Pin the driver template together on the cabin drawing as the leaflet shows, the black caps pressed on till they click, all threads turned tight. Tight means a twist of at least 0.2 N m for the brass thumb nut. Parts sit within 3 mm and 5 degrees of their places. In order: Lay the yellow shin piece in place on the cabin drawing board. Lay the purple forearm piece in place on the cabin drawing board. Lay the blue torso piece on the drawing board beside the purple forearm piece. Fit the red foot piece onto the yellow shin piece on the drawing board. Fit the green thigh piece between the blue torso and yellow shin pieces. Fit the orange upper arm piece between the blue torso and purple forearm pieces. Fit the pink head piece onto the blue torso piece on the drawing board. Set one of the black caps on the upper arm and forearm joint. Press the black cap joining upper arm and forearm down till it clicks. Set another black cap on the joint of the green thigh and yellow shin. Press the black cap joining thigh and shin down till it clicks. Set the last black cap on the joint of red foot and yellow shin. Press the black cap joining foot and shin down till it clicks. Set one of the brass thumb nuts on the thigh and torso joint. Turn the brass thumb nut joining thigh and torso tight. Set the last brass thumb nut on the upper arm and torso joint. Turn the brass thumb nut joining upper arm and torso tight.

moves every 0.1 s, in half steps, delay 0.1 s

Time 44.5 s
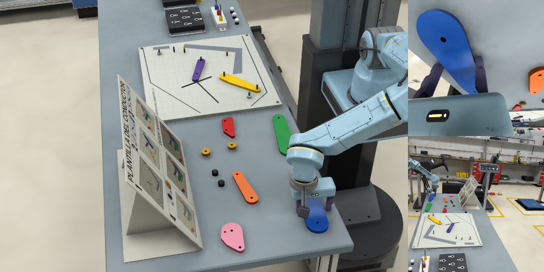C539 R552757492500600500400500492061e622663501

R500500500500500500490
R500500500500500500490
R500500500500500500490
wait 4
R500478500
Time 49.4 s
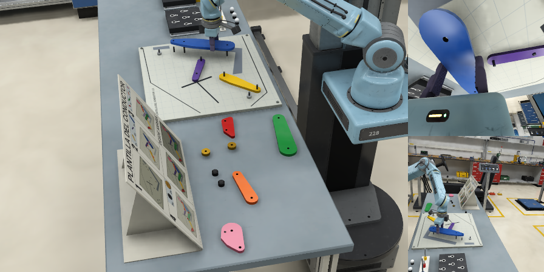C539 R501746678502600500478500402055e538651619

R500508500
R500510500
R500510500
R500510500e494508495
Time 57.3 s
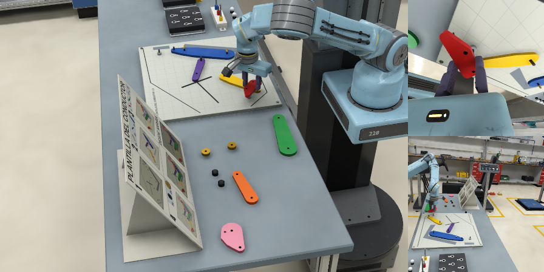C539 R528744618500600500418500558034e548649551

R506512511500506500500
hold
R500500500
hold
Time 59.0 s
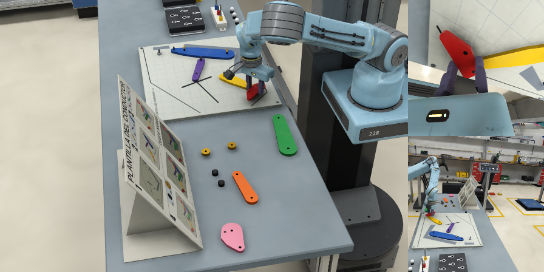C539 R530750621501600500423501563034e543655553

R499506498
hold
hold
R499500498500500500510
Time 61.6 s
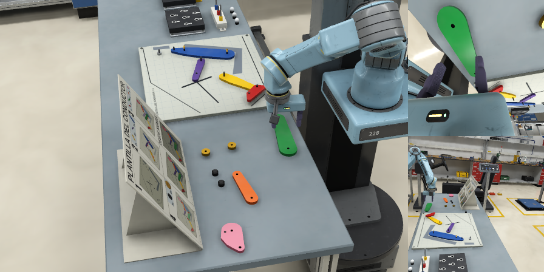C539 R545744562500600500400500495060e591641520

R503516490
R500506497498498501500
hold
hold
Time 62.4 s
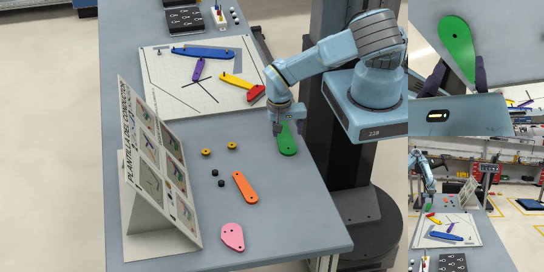C539 R545750562500600500400500493060e590645517

R500530510
R499524506
R501516502
R500508500
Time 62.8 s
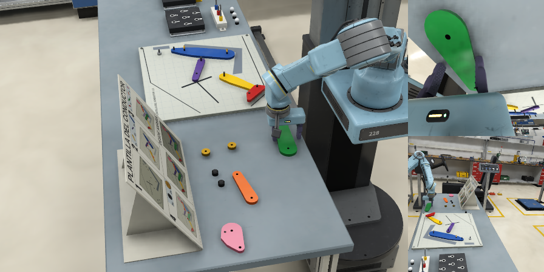C539 R545756564500600500400500493060e584650517

hold
R500502500
R500502500500500500460
R500500500500500500460
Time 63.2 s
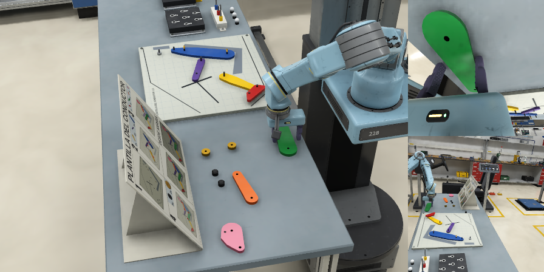C539 R545757564500600500400500493060e584651516

R500498500500500500460
R500500500500500500460
R500500500500500500490
R500500500500500500490
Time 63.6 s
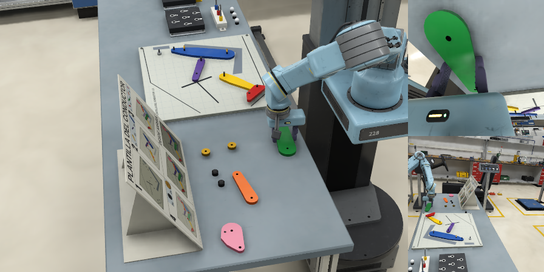C539 R545757564501600500400501493047e584651516

R500500500501500502490
hold
R500500500
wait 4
R498480501
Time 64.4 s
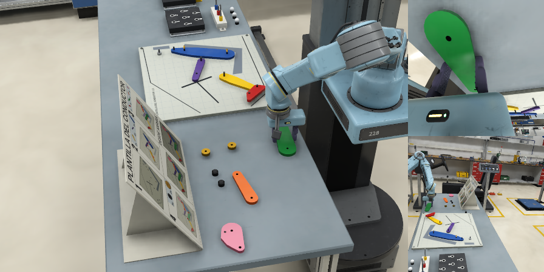C539 R545757564500600500400500493047e584651516

R498458504502498499500
R498442517500488500500
R491436534500472500500
R484450562500452500500
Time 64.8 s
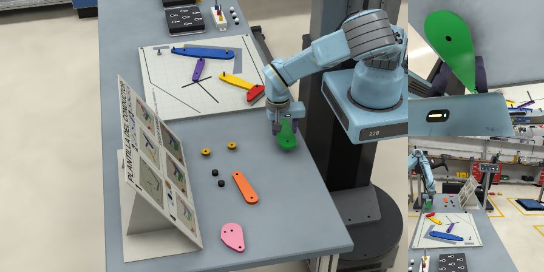C539 R545749565500600500401500489047e587644520

R477470582501436502500
R475488594503428500500
R475496596503424500500
R475500596503422500500
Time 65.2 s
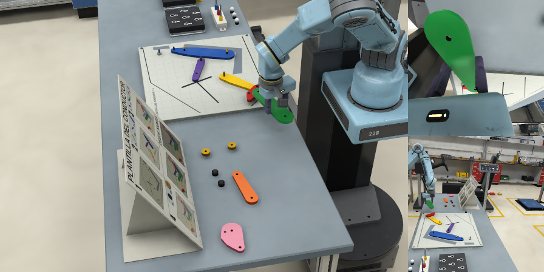C539 R541742581500600500415500447047e577632537

R476500598503422500500e439482596
R476498598502422499500e447486595
R475498596500422500500e455488599
R475498596501424502500e463490600
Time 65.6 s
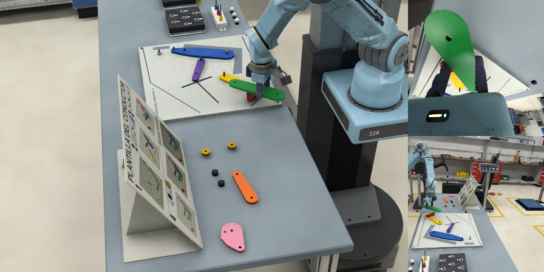C539 R535742602500600501459501409047e564627558

R477498595503424500500
R477498595503424500500
R475500596501422502500
R476498598501424502500
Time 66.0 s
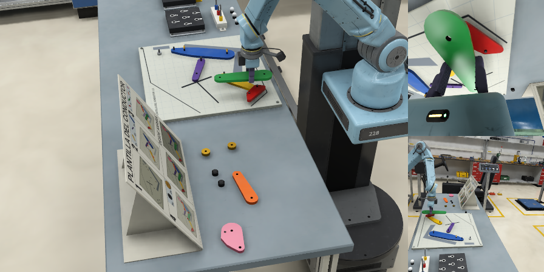C539 R530742623500600501516501401047e556626580

R477498595503426500500
R477498595503422500500
R475500596502422499500
R477498595500424500500e494516582
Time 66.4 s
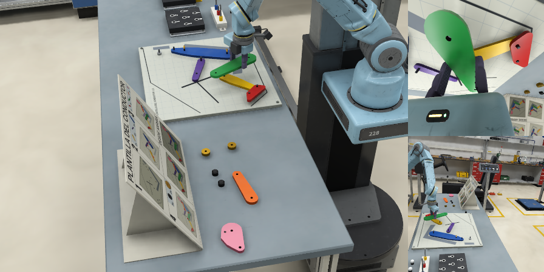C539 R525742644500600501568501427047e553627600

R477500592501426502500
R480504580501436502500
R485506566502448499500
R490512543502466499500
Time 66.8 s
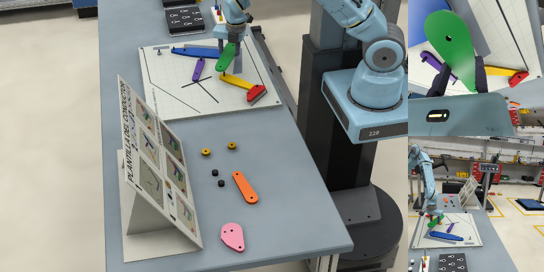C539 R520742663500600501596500472047e552631618

R494516522500482500500
R496510508
R500504503501498502500
hold
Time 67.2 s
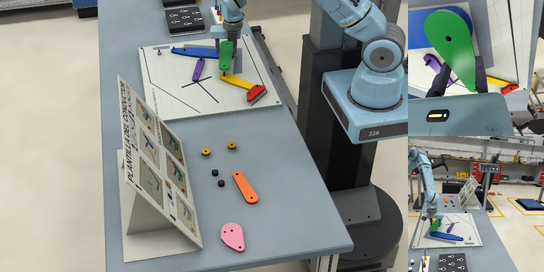C539 R519745670500600501599500489047e552634624

hold
hold
R498502497499500498500
R496504495500500497500
R498506497
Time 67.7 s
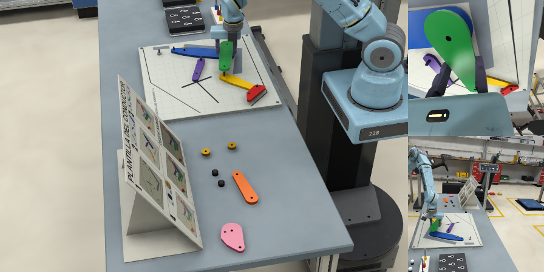C539 R518745670500600501599500490047e551634624

R500508500
R501510502
R500510500
R499508498
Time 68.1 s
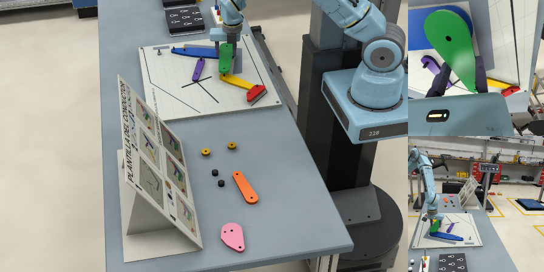C539 R518747670501600502599499490047e550635624

R500510500
R500510500
R500510500
R500510500
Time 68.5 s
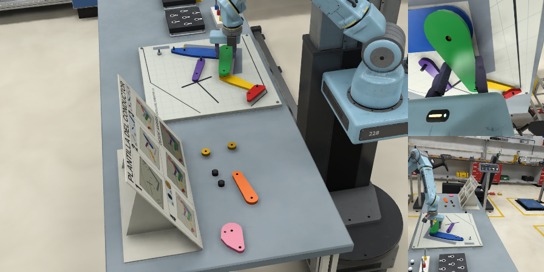C539 R518749669501600502599499490047e549637624

R500510500
R500508500
R500508500
hold
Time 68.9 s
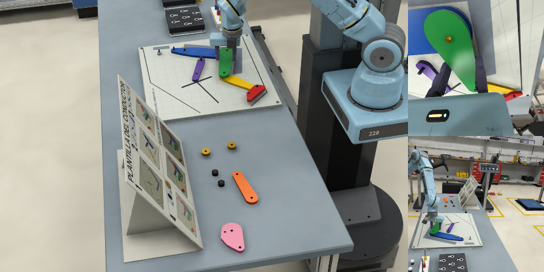C539 R518752669501600502599499490047e549638625

hold
hold
R500500500499500498510
R500500500499500498508
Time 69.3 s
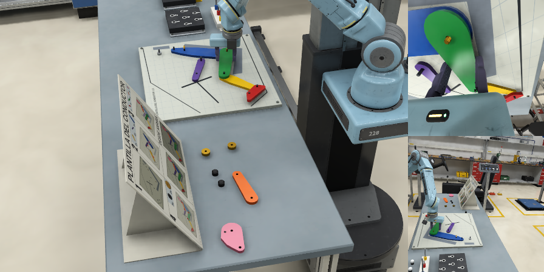C539 R518752669501600501599499490047e548638625

hold
hold
R500498500
R503494500
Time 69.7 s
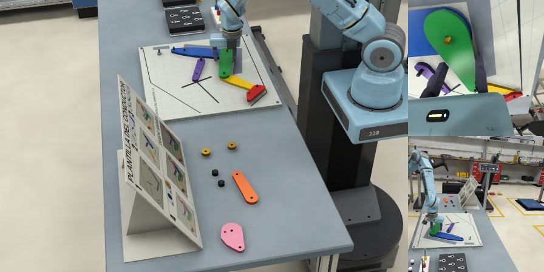C539 R518752669502600501599498490055e548638625

R503482500
R502466499
R500458480501498502500
R502466449500496500500
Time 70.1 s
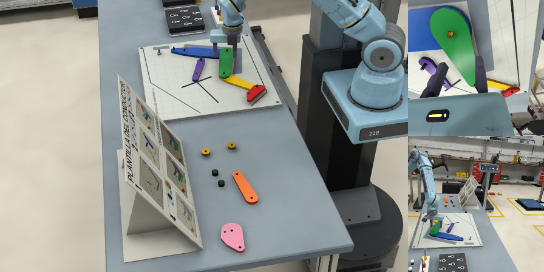C539 R519747669501600501599499490055e550636624

R501476414500492500487
R500488387500490500500e511470424
R502496373500488500500
R503500370499488498500
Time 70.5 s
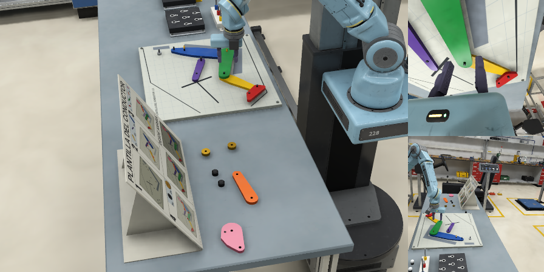C539 R519743649501600502600499496042e553628612

R503500370499490498500
R501502372500490500500
R501502372498488501500
R503500370497488500500e515490424
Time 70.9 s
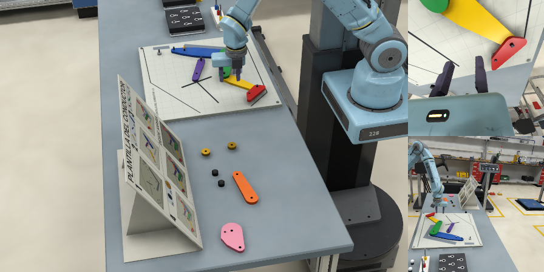C539 R519743624501600502600499503042e556624596

R503500370499490498500e517494420
R501500369500488500500e520498420
R504500372498488501500e521500424
R504500372498490501500
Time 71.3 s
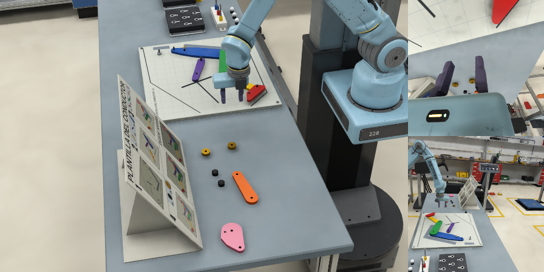C539 R519743593501600501599499514042e560623579

R501500369498490501500
R501500369499488498500
R503500370499488498500
R501500369498488501500
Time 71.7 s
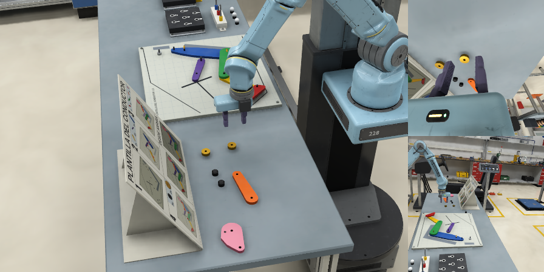C539 R520743564501600501598499522042e565624563

R504500372498488501500e529520428
R502500373500490500500
R503502380500490500500
R502506396498490501500
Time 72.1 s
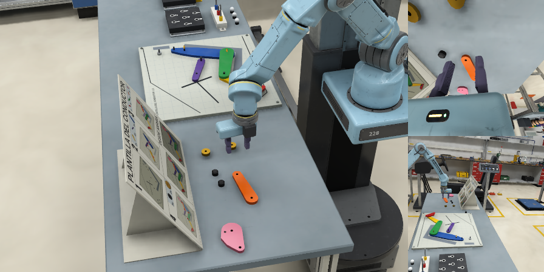C539 R520743536500600501595500530042e572628547

R502514426498494501500
R501520454
R500518480499498498500
hold
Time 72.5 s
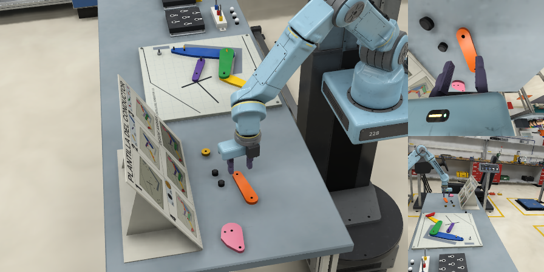C539 R520746522500600500594500534042e573633538

hold
hold
hold
R504514492
R506526485
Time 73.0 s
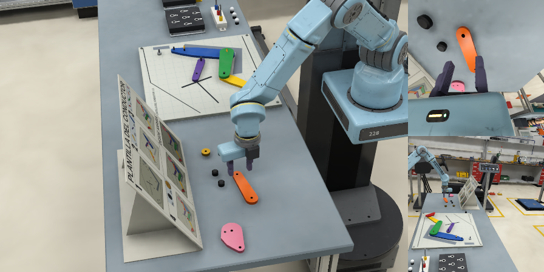C539 R520747522500600500594500534042e573634538

R507534482
R506534485
R504534489501500502500
R501526494
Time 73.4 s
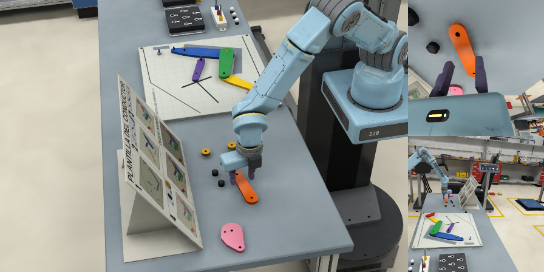C539 R522753519501600500594500534042e571638535

R499518498
R500508500
R500504500
hold
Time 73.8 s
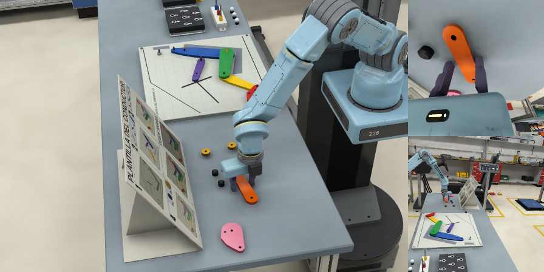C539 R522757518500600500594500534042e570641533

hold
R500500500500500500460
R500500500500500500460
R500500500500500500460
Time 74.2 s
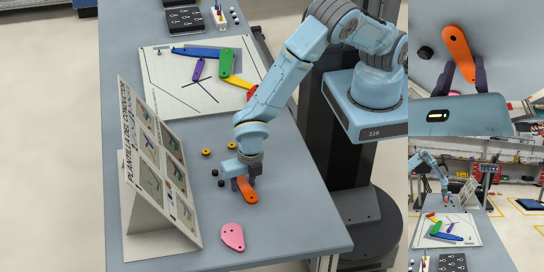C539 R522758518500600500594500534036e570641533

hold
hold
hold
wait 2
R500478500
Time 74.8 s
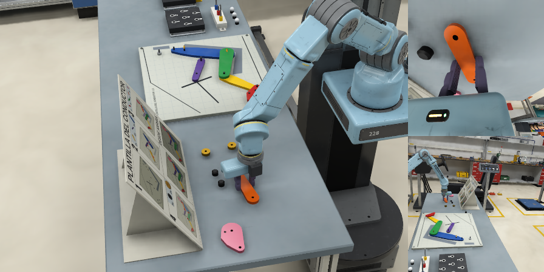C539 R522758518500600500594500534029e570641533

R499456506500502500500
R495440524498510501500e522462519
R488438547500524500500
R479454578499540498500
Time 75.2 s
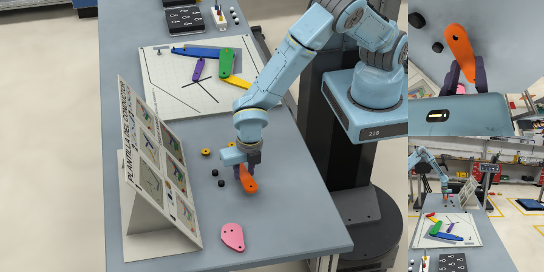C539 R521748521499600500596501529029e573636536

R471474604500552500500
R468490617500558500500
R469498618502560499500
R467502620500560500500e468502534
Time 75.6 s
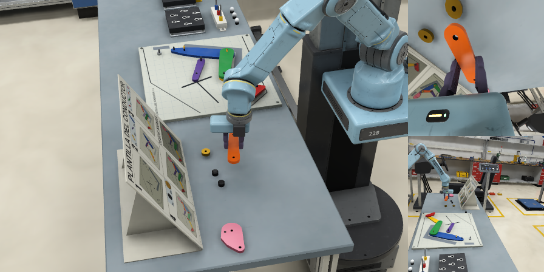C539 R515743544499600500599501489029e571630545

R467502620500560500500e465506534
R467500622500560500500e460508537
R467500622500560500500e460512540
R469500621500562500500e457516540
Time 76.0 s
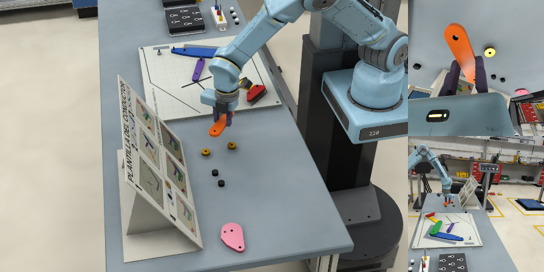C539 R508743570499600500584501447029e563631553

R467500620500560500500e456520541
R467500622500560500500e454524542
R467500620500560500500
R469498618500560500500
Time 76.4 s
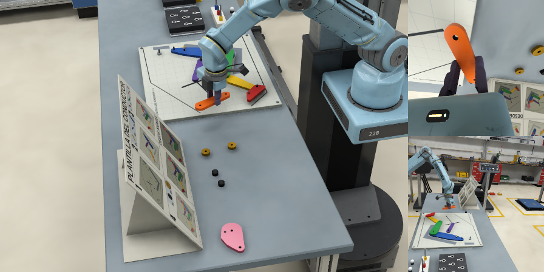C539 R501743597500600500551500414029e553635562

R469500621500560500500
R467500620500560500500
R467500620500560500500
R467500620500560500500e453550558
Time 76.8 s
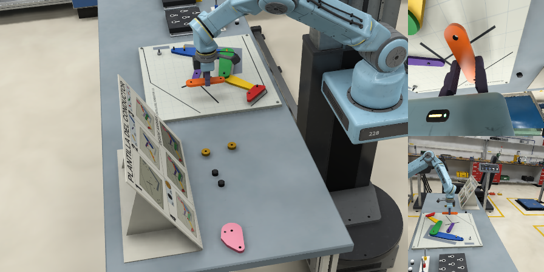C539 R494743623500600501508501400029e543643573

R469500618500558500500e456554561
R467500620501560502500e459556568
R469500621500560503500e465558576
R470500620498560501500
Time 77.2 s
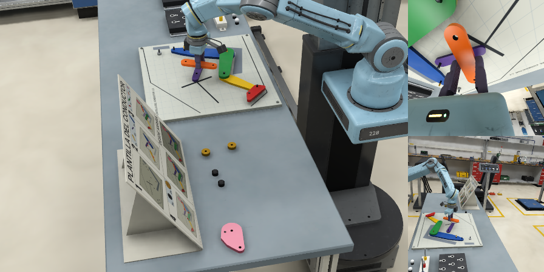C539 R488743646500600501469501405029e533654587

R471500614500558500500
R473504600500552500500
R478508584501542502500
R485514554500526503500
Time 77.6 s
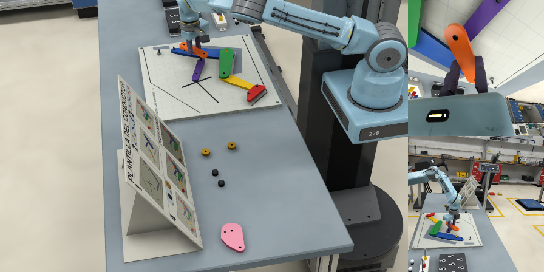C539 R481744672500600501429501430029e528667606

R492516529500514500500
R497510512500506500500
hold
hold
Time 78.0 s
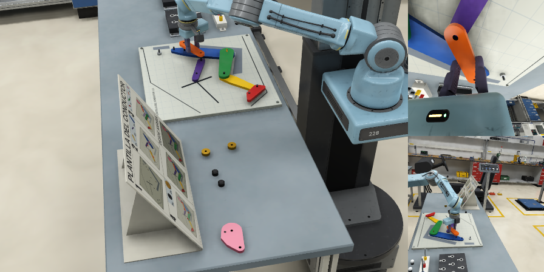C539 R480746678500600501422500437029e527674614

hold
hold
R498502501499502498500
R500506503500502497500
R500510503
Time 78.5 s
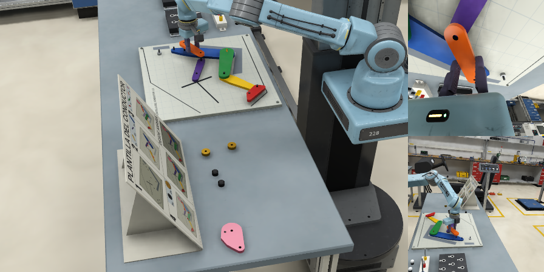C539 R480746678500600500421500438029e527674614

R498508501
R500510500
R500510500
R500510500
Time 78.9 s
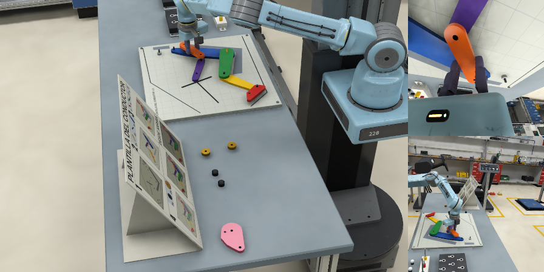C539 R480748679501600501422501438029e527675615

R500512500
R500512500
R500510500
R500510500
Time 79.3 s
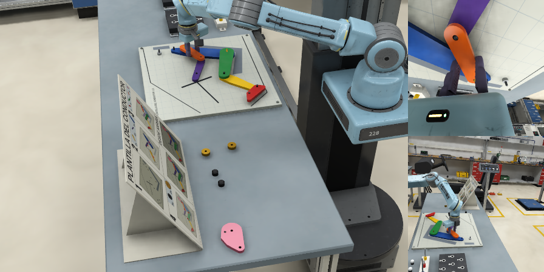C539 R480751679501600501422501438029e526677615

R500510500
hold
hold
hold
R500500500500500500510
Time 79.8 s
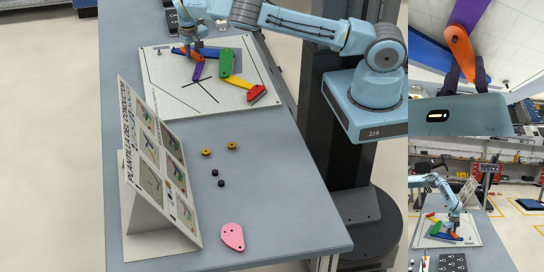C539 R480752679501600501422501438029e526678615

R500500500500500500508
hold
hold
R499498498
R498494497
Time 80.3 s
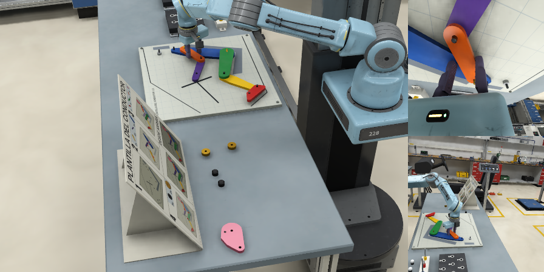C539 R480752679501600501422501438037e526678615

R498482497
R499466498e502486496
R502458486500502500500e503476480
R504464459500504500500e502468456
